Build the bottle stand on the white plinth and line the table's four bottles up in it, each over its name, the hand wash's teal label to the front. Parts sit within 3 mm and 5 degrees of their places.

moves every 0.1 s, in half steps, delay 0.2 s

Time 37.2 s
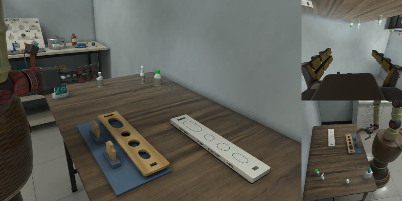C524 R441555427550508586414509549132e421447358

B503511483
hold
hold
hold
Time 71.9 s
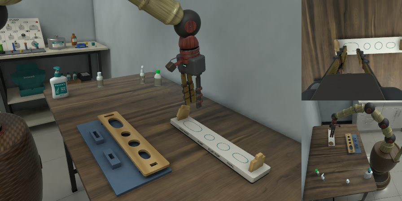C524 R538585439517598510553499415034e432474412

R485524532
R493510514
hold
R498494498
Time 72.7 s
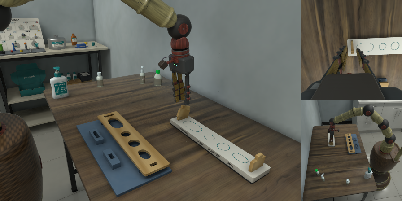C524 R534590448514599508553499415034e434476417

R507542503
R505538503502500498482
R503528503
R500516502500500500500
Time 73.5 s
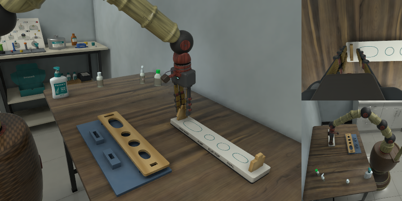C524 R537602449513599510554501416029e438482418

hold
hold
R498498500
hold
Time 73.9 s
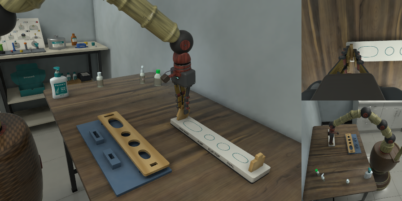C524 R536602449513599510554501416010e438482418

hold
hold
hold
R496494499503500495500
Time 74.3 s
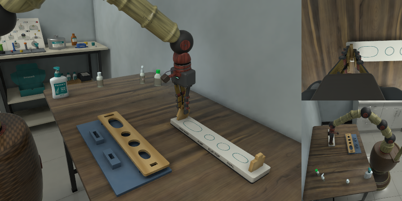C524 R536602449513599510554501416009e438482418

R496490499506500490500
R493486497509500484500
R491484496512500479500
R487482497515500476500
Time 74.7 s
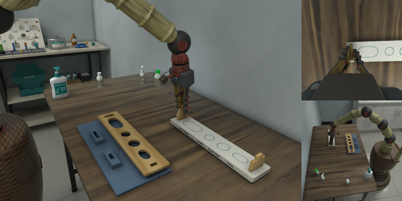C524 R536601449519597514554501416009e435479416

R487484497515500476500
R491488496514500478500
R493496495511500483500
R495500497506500490500
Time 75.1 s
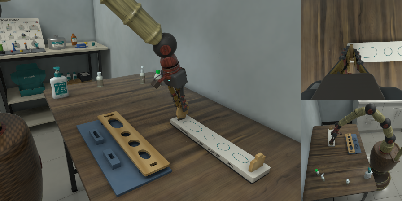C524 R534599448535591523554500416009e428472413

R496500501
hold
R496498501
hold
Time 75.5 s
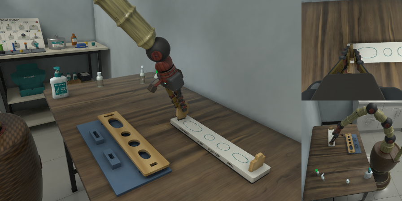C524 R534599447539588526554500416009e427472412

hold
R498498498
hold
R496498499
R496498499
R496500499
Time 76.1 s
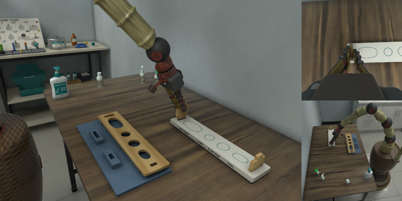C524 R534600447539588526554500416009e427472412

R498500500
R498502500
R498502500
R498504498
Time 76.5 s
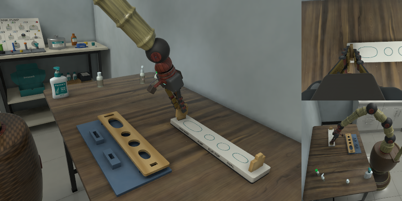C524 R533600447539588526554500416009e427472412

R498506498
R498512498
R496514499498500500500
R496508501
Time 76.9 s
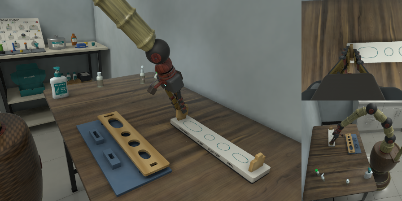C524 R534602447539588526554500416009e428473412

R496504501
R496502499
R496502499
hold
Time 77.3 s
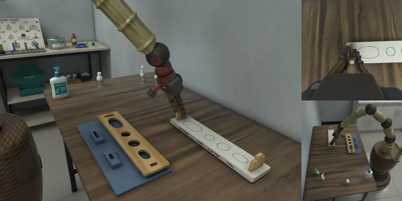C524 R534604447539588525554500416009e429474412

R498502498
hold
hold
R498498500500500500500
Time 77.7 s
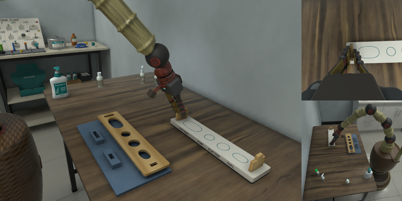C524 R534604447540588525554500416009e429474412

hold
hold
hold
R498496500
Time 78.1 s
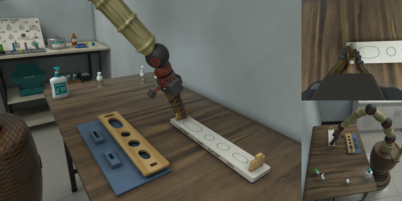C524 R534604447540588526554500416009e429474412

hold
hold
hold
R498496500500500500515
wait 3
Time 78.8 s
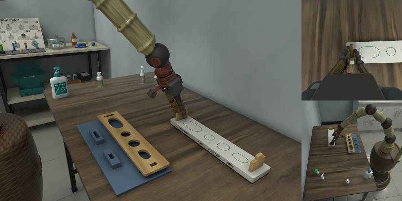C524 R534604447539588525554500416009e429474412

hold
hold
hold
hold
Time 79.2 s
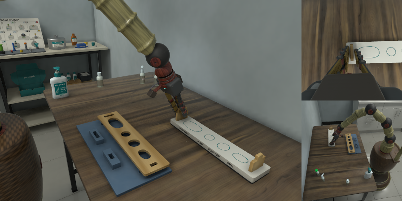C524 R534604447539588525554500416024e429474412

R495492497
R486478493
R477460487498500500540
R469440482493496497540
R467428479488490494540
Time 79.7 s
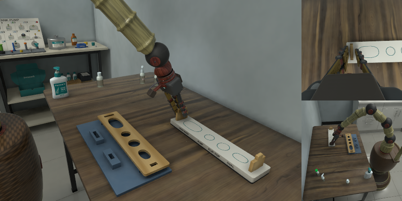C524 R532602446539588525554500416024e425471411

R467432481482484492540
R469442480475478491540
R471448482472474492540
R469448480470474493540
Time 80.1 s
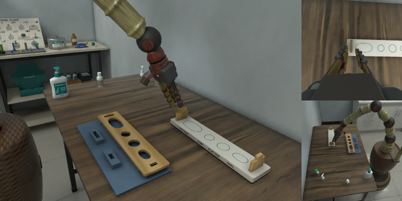C524 R526588442542589520561489422033e414462410

R465448479470476493540
R462450478470476494540
R458454479471474498540
R456460477469474501532
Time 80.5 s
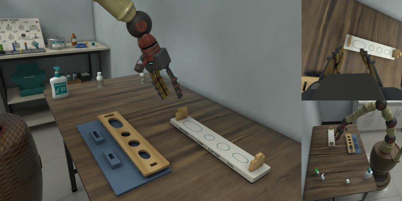C524 R519578438544589510573470438068e403456409

R451466474469474501500
R447474473470474503500
R443484474470474505500
R441496474471474507500
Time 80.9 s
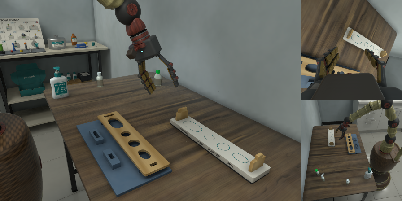C524 R510571433544590499583459461103e393451408

R441510476471474509500
R444518478474474510500
R446526477474474512500
R448530477474474514500
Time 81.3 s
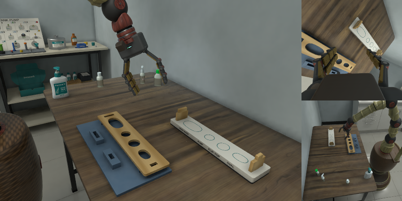C524 R498571428541591488590458487104e387450407

R450534478476474514500
R454538478477472515500
R458540477479472517500
R462544476480474519500
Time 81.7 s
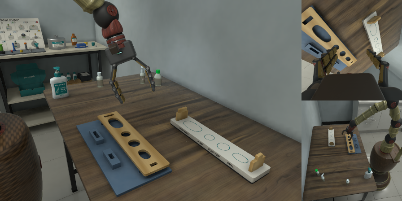C524 R486579423535591479593468515104e386450408

R468550475482474519500
R474554475482472520500
R484554475484472520500
R491552477486474520500
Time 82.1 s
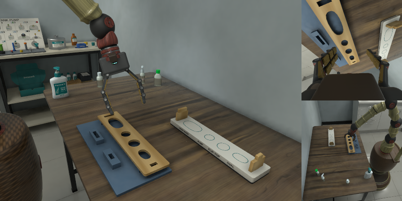C524 R479590418527592472591485538104e391452410

R498542482489480515500
R501528485492486512500
R500512492
hold
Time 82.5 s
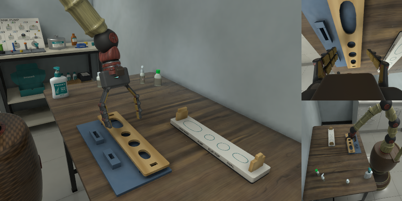C524 R478599415521592468586498552104e400456412

hold
R503512495502498500500
R508530492
R508538488502498502500
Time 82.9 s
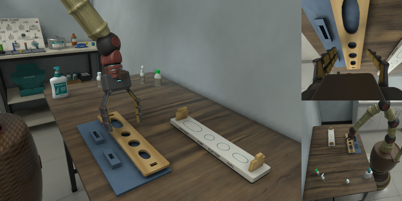C524 R479601414521593469584499553104e401457412

R508532490502500502490
R506526490
R504520491
R501510494
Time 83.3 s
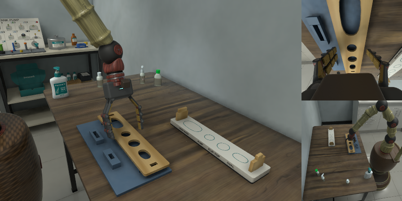C524 R481608412519593470584500554104e407460413

hold
hold
R498496500500498500485
hold
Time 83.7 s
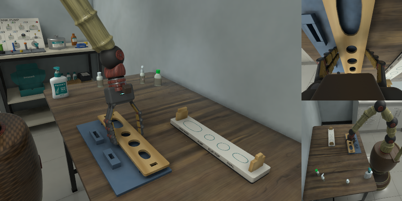C524 R481610411520593470584500554094e409461413

hold
hold
hold
hold
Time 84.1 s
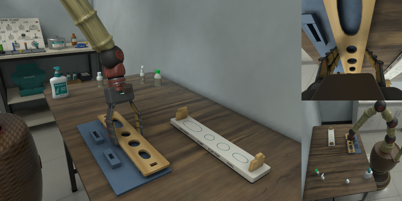C524 R481610411520593470584500554088e408461413

hold
hold
R500480500
R506462499
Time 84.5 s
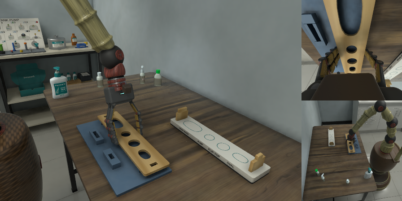C524 R481610411520593470584500554088e408461413

R531444499
R559436499
R584438499
R596448499498502498500
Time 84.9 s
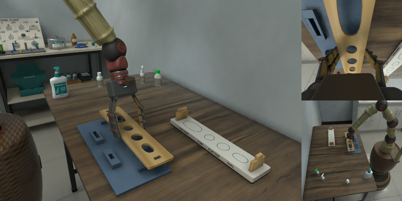C524 R487601411520593470584500555088e406459411

R602456499
R605460501
R606464499
R606466499
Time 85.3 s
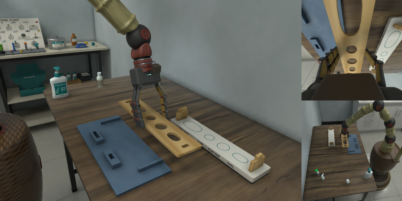C524 R509592411519593469584501554088e416463412

R606470499
R607474500
R607482500499500496500
R607490500
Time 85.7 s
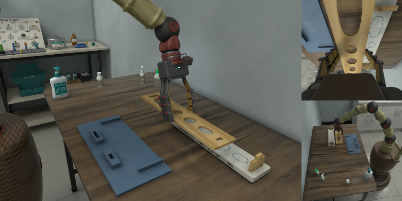C524 R535586411519593469584501553088e429471412

R598510500
R586526501
R557540499
R529542500
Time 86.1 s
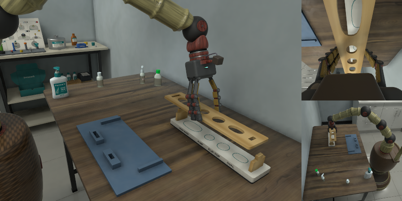C524 R554589411519593469585501553088e444486414

R504526501497500497500
hold
R496494501
hold
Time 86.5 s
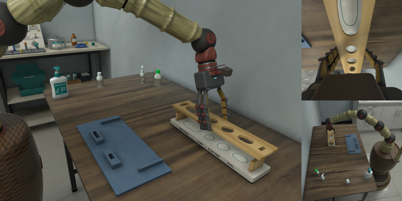C524 R558595411520592467585500553088e447491414

hold
R496500501502498500500
R495500503504498501500
R495502503504498501500
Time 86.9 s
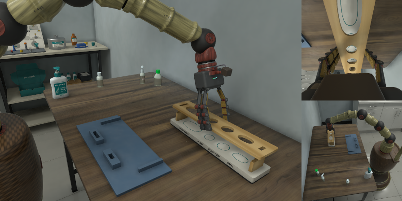C524 R558595411520593468584500554088e448492414

R496504501
R496502501500498500500
hold
R496494501500500500500
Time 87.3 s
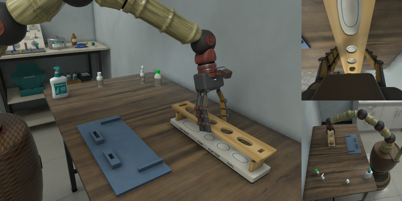C524 R558597411520593470583500555088e448492414

hold
R496496501
hold
R495496503
R497498503
R496500501
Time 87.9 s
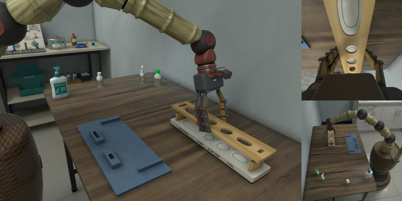C524 R558597411520593470584500555088e448492414

hold
R496500499
R498500500
R498502500
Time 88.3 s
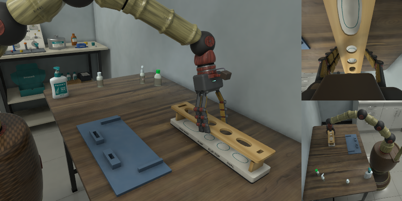C524 R557598412520593470584500555088e448492414

R498504500498500500500
R496506501
R496506501
R496504501
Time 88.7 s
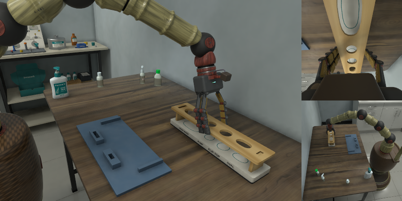C524 R557600412519593470584500555088e449493414

R498504500
R498502500
R498500500
R496500501
